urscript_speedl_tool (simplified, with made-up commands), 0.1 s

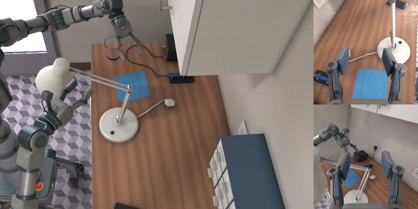R -168 997 689, 55 -2 83, 81 -21 -54, 58. L -17 1193 998, 40 49 -78, -92 16 -37, 62. Base. Camera 1463, 6 84 54, 100 -7 0

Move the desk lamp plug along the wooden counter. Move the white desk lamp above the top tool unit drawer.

right: speedl(in_tool([-0.089, -0.027, 0.073, 0.28, 0.12, -0.59]), a=5)
right: rq_move(101)
left: speedl(in_tool([-0.064, -0.062, 0.146, 0.30, -0.48, 0.05]), a=5)
left: rq_move(90)
set_base([0.000, 0.000, 0.00])
